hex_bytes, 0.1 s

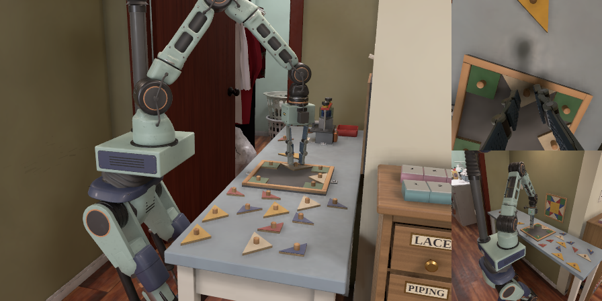R 235 420 1423, 0 100 0, 97 0 26, 28. Base. Camera 461, 0 27 96, 100 0 0

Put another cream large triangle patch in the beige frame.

7BB7D37B3800800800CCD800800800
